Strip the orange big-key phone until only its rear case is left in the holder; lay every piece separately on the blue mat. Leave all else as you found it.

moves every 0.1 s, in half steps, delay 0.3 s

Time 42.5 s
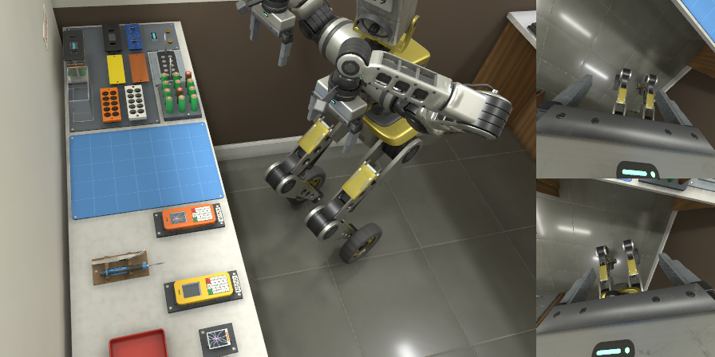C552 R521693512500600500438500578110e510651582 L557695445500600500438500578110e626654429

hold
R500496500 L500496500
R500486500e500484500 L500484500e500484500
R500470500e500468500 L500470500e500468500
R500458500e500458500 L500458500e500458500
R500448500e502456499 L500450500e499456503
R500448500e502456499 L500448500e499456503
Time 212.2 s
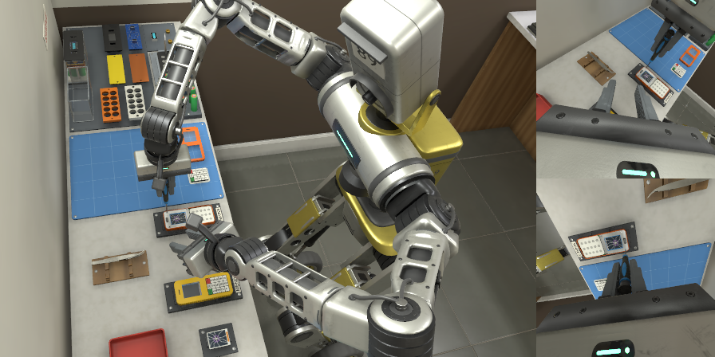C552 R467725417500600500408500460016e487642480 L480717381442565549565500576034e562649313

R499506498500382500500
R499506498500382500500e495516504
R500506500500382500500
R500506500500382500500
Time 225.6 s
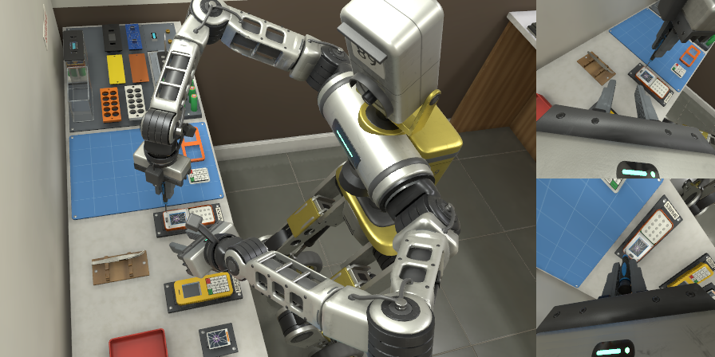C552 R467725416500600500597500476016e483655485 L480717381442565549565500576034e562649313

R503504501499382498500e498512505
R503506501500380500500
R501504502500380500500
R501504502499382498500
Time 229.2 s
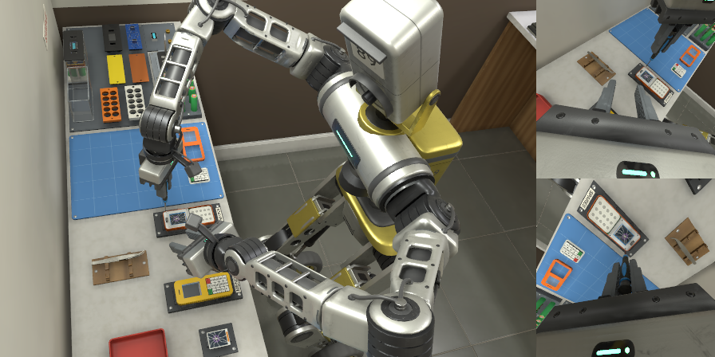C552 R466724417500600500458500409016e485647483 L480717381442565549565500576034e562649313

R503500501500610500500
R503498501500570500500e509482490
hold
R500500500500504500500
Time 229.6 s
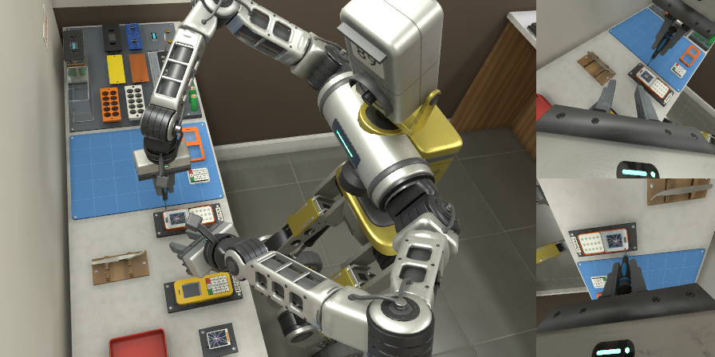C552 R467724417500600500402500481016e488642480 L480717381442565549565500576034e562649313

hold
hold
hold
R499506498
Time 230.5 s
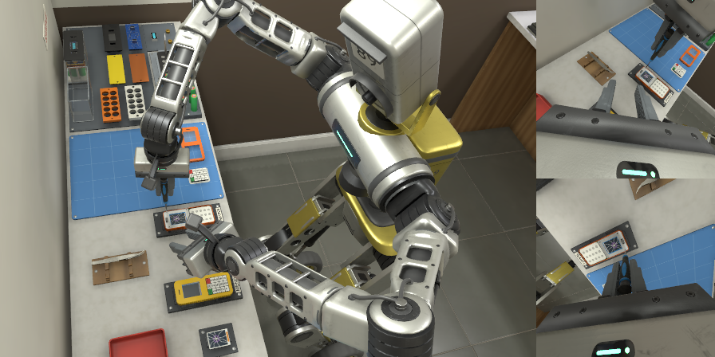C552 R467725416500600500402500478016e488642480 L480717381442565549565500576034e562649313

R500504500500382500500
R500504500500382500500e492520507
R498504501500382500500
R498504501499382498500
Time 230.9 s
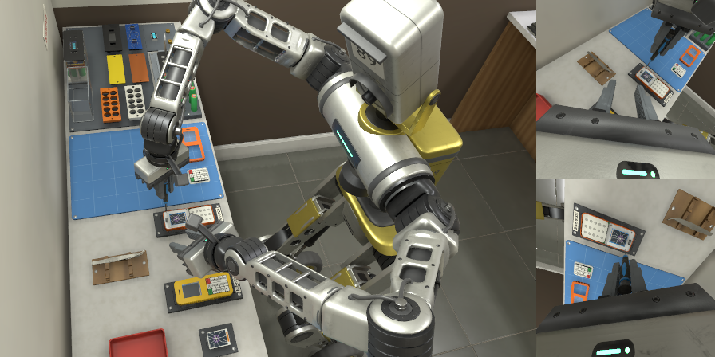C552 R467725416500600500442500418016e486646482 L480717381442565549565500576034e562649313

R498504501499382498500
R499504498498382501500e495514504
R499504498498382501500
R501504497500382500500
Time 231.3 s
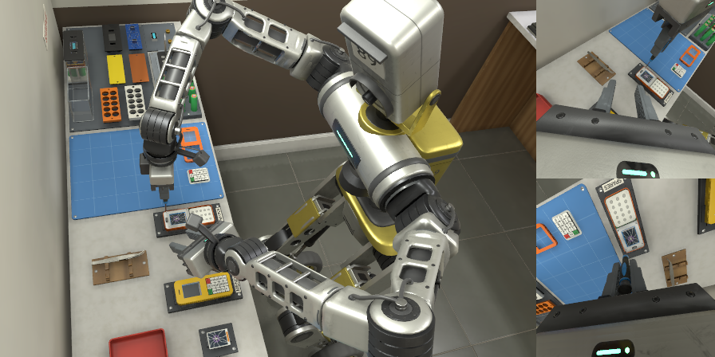C552 R467725416501600500525500403016e484650483 L480717381442565549565500576034e562649313

R501504497500382500500
R502504499499382498500
R502504499497382499500e498512505
R502504499497382499500
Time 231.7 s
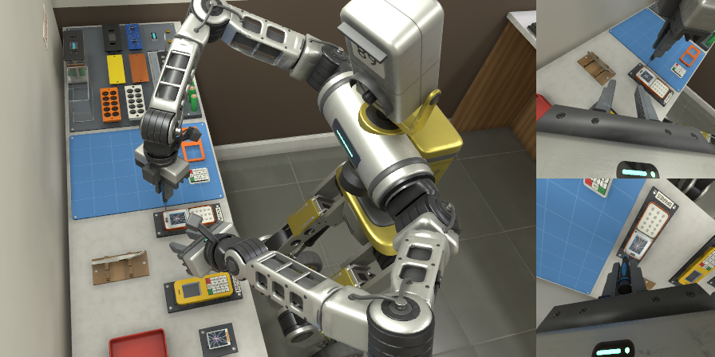C552 R467725416500600501590501456016e483654484 L480717381442565549565500576034e562648313

R503504501500382500500
R503504501500382500500
R501504502499382498500
R501504502499380498500e498512505
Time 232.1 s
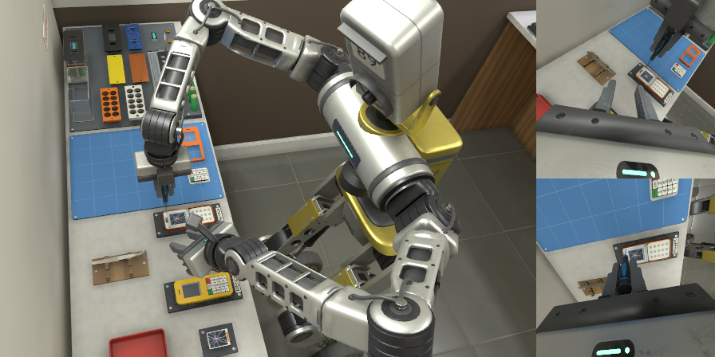C552 R467725416500600500592500540016e483656485 L480717381442565549565500576034e562649313

R501504504500382500500
R501504504500382500500
R500504504502382499500
R499504503502382499500e499508503
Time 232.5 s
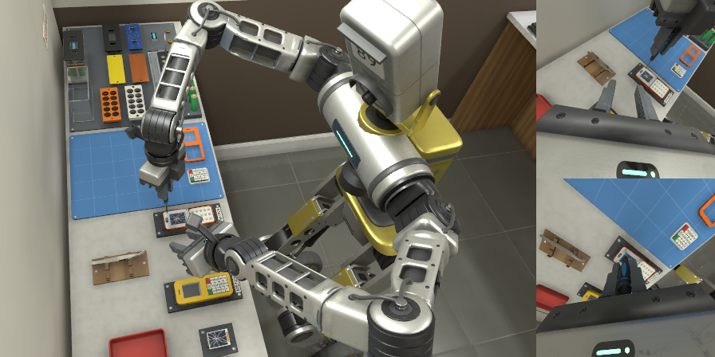C552 R467725416500600500528500596016e482659486 L480717381442565549565500576034e562649313

R499504503500382500500
R499504503500390500500
R499498503500430500500
R499494503503480501500
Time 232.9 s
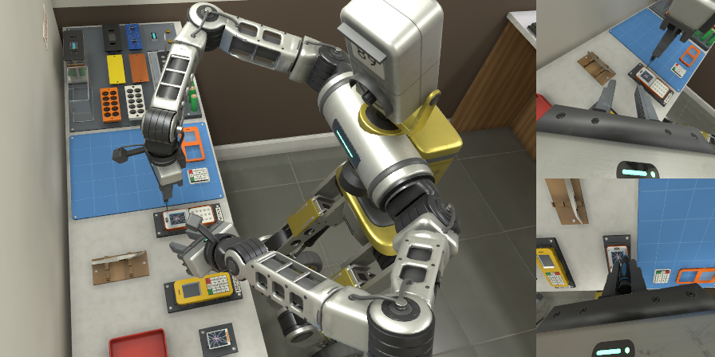C552 R467725416500600500446500584016e482662487 L480717381442565549565500576034e562649313

R500492500501542502500e502488499
R501494497500590500500e503484497
R503496492500612500500
R505500490500616500500
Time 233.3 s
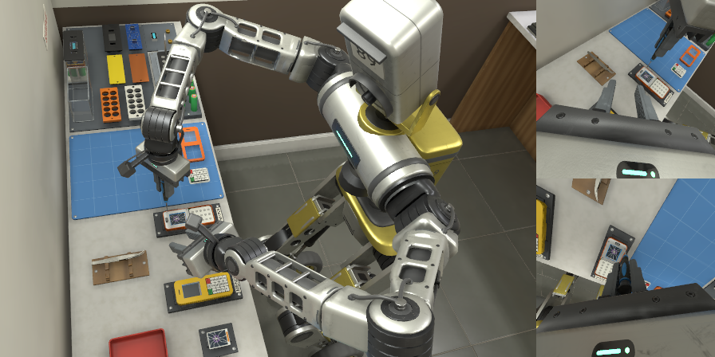C552 R467724417500600500420500559016e482663487 L480717381442565549565500576034e562649313

R504498488500616500500
R502500489500616500500e501486487
R501500487500616500500e502484484
R503500486500616500500e503484486
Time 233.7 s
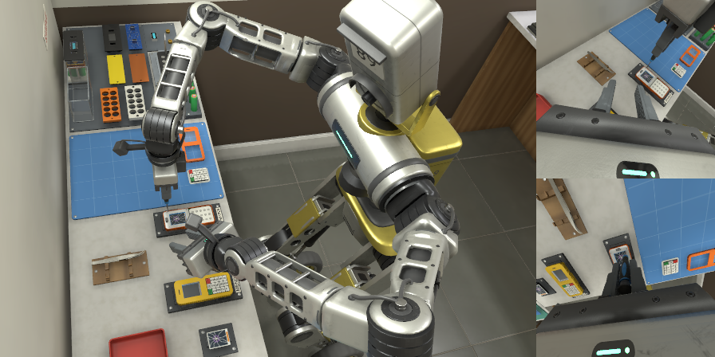C552 R468724415500600500488500599016e482660486 L480717381442565549565500576034e562649313

R502500489500616500500
R502498489500616500500
R502500489500616500500
R502500489500616500500
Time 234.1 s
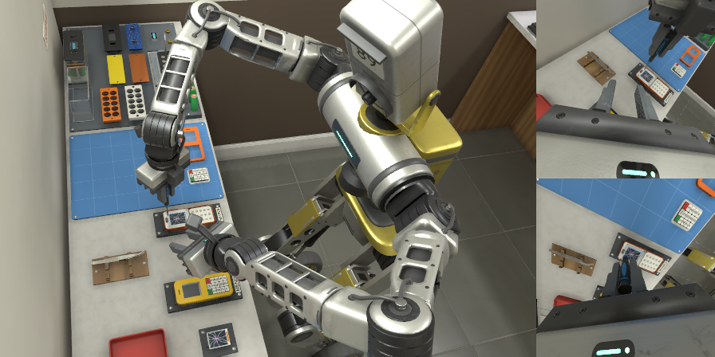C552 R468724412500600500575500566016e482657482 L480717381442565549565500576034e562649313

R500500489500616500500e505482485
R500500489500616500500
R501498491500616500500
R503500490502616499500
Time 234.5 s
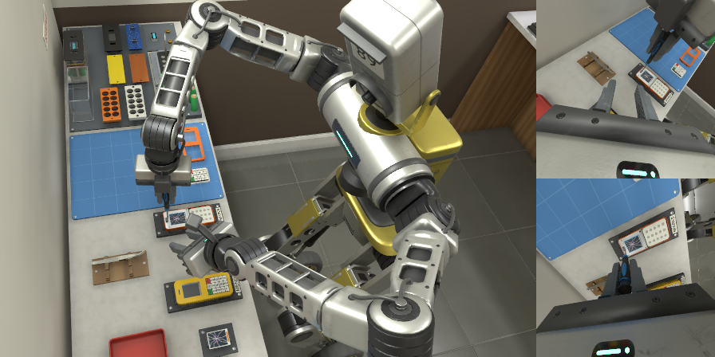C552 R469724410500600500600500497016e483655480 L480717381442565549565500576034e562649313

R503500490502616499500
R501498491501616502500e509476484
R502498493501616502500e511474483
R503500492500616500500
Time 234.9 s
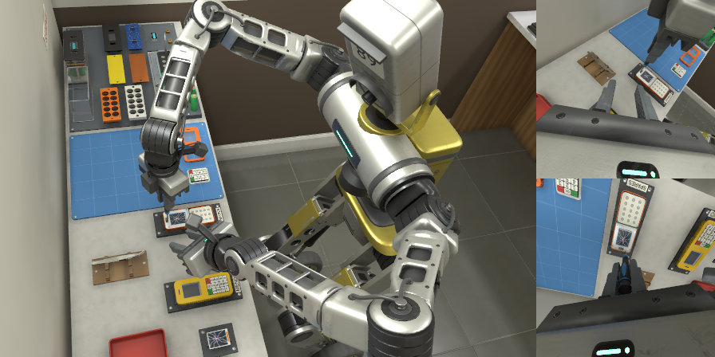C552 R469724408501600500563500422016e484652477 L480717381442565549565500576034e562649313

R502502495500616500500
R500500500500616500500
R501500504500616500500
R503498501500614500500e515472488
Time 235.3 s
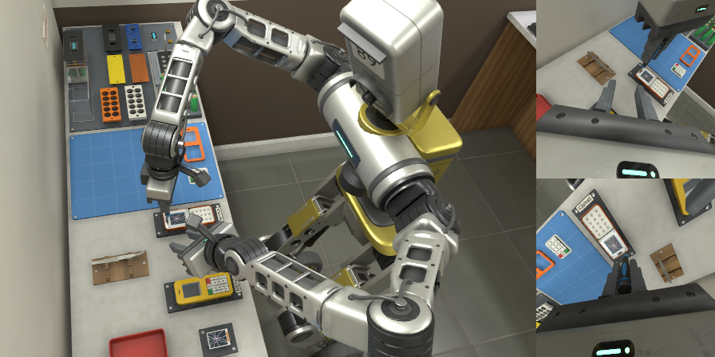C552 R469724406500600500471500404016e486646473 L480717381442565549565500576034e562649313

R503500501502614499500
R503500501502608499500
R500500500500570500500
hold
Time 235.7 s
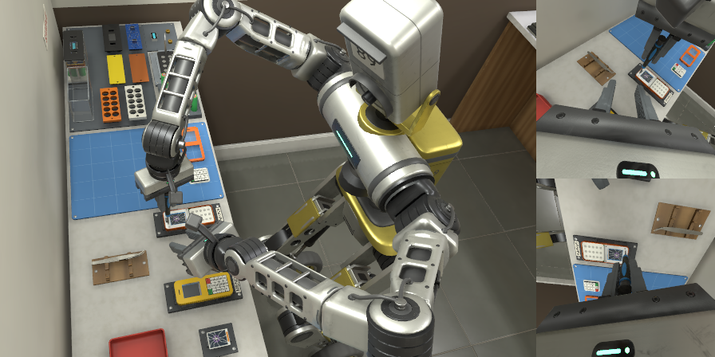C552 R470724407500600500414500449016e488642471 L480717381442565549565500576034e562649313

hold
hold
hold
R501508497
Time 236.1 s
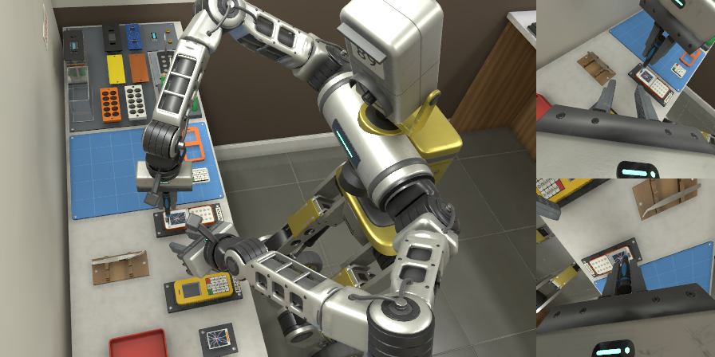C552 R470724407500600500401500489016e490639469 L480717381442565549565500576034e562649313

R502514495498492501500
R503510497498452501500
R502504499500410500500
R500504500500388500500
R500504500500384500500
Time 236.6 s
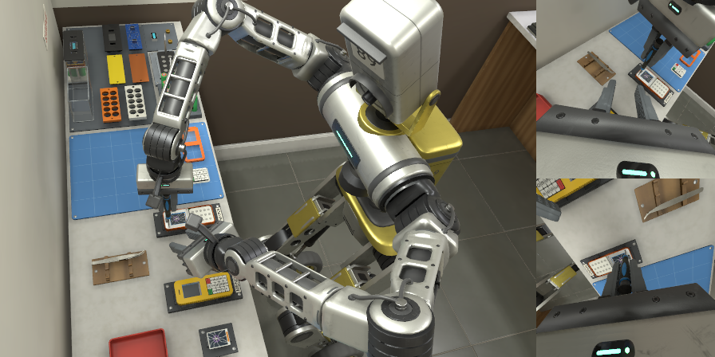C552 R470725406500600500402500482016e489640469 L480717381442565549565500576034e562649313

R501504502500384500500
R499504503500384500500
R498504501500382500500e490520508
R498504501500382500500
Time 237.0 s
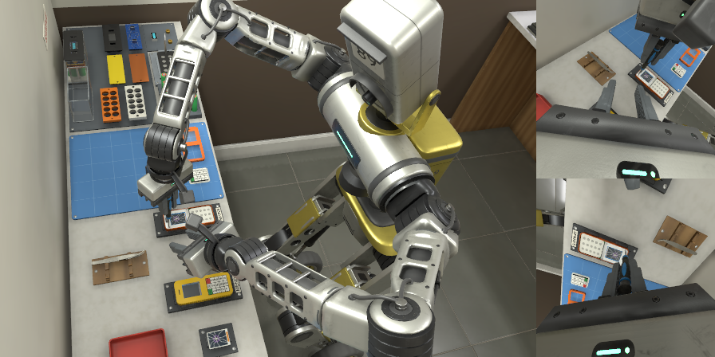C552 R470725406499600500454499411016e486646472 L480717381442565549565500576034e562649313

R499504498500384500500
R499504498500384500500
R499504498500382500500
R500504500498382501500e494518507
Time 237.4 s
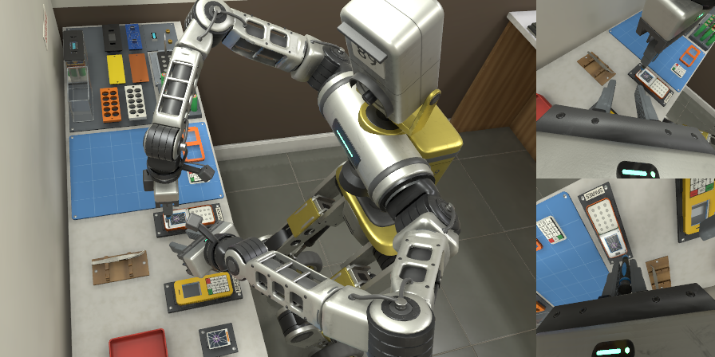C552 R470725406500600500528500404016e485649473 L480717381442565549565500576034e562648313

R500504500498384501500
R502504499500384500500
R502504499500382500500
R502504499499382498500e497512503
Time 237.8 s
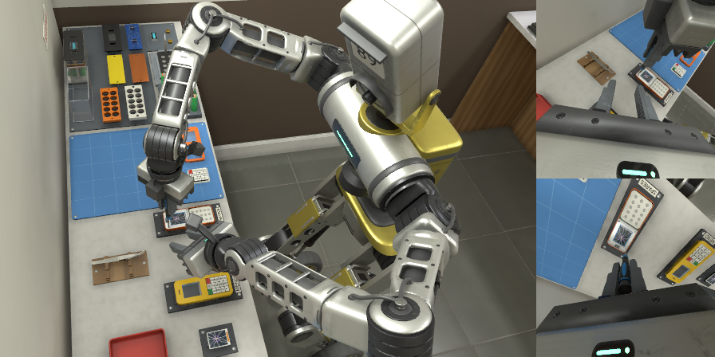C552 R470725406500600500591500459016e483653474 L480717381442565549565500576034e562649313

R500504500499384498500
R502504499500384500500
R501504502500382500500
R501500504500384500500
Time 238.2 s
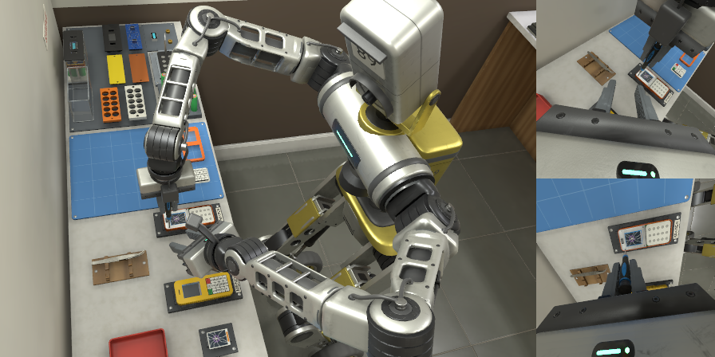C552 R470725406500600500591500542016e482656475 L480717381442565549565500576034e562649313

R501500504500384500500e498508505
R501500502500384500500
R499500503500384500500
R499500503500384500500
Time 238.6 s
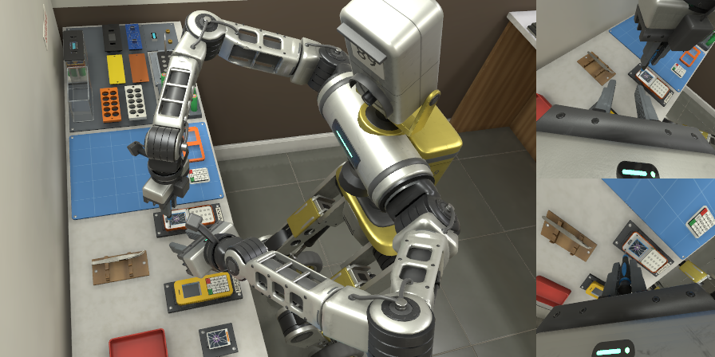C552 R471726406500600500527500596016e482660476 L480717381442565549565500576034e562649313

R498498501498384501500
R500498500500392500500e500502500
R498496501500432500500
R500490500500474500500
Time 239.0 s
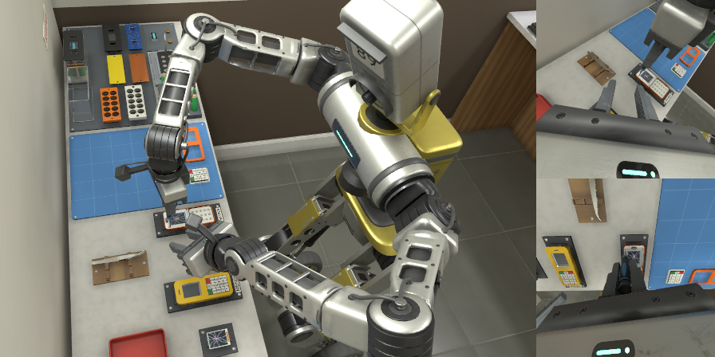C552 R470726406500600500444500583016e481662477 L480717381442565549565500576034e562649313

hold
hold
hold
R497484499499540498500
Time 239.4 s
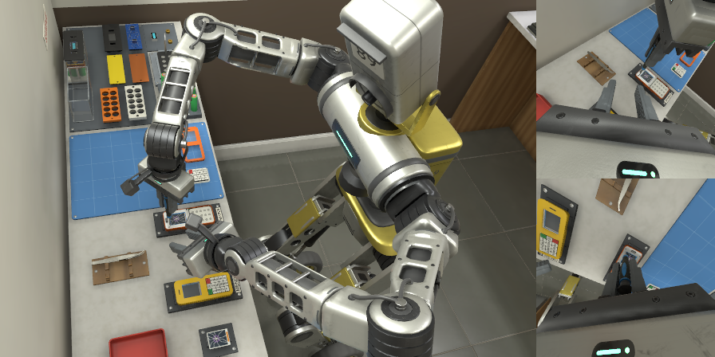C552 R470724406500600500415500553016e481662478 L480717381442565549565500576034e562649313

R494468496499580496500
R491462493498596494500
R489464489496594491500 L498500501501500504500
R485462484493594483500e503484497 L490498508511502513500
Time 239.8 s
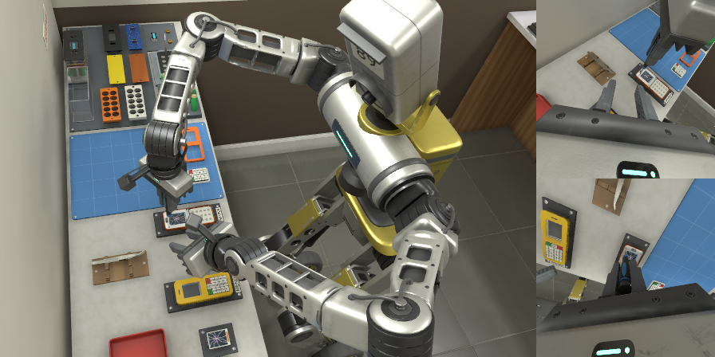C552 R470721406501600499434502575016e481661478 L480717381442565549565500576034e562649313

R479464480491594478500 L484494519522504524500
R479472480494584479500 L478492521527504530500
R485480484499570481500 L478492519530504533500
R489484487502564482500 L478490519531504535500
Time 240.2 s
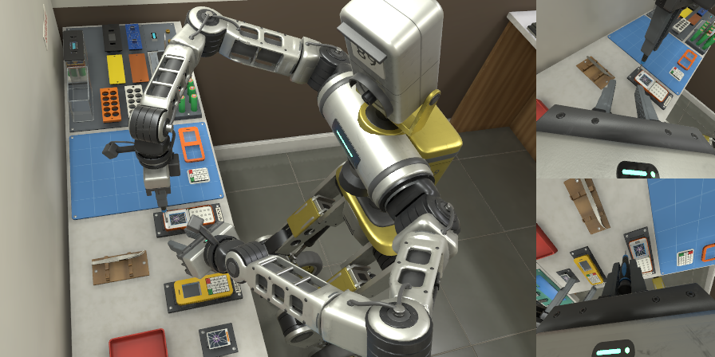C552 R467714404508599492490508599016e482658477 L479716383439558553566500576034e562651312

R487486490502566482500 L476488520531504535500
R488488492504568481500 L476490520531504535500
R491490493504554483500 L470492529527504530500
R496494495503528490500 L459496539516502519500
